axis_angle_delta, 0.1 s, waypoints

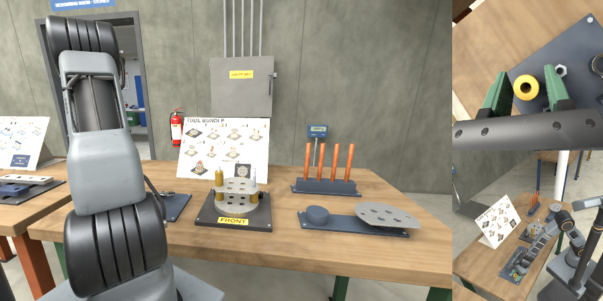R 248 437 43, 6 63 -78, 100 -10 0, 44. Base. Camera -77 -261 392, 83 49 -28, 50 -86 -1

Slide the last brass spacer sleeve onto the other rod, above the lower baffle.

position: 0.0 0.0 0.1; gripper: 0.4
base: 0.0 0.0 0.0
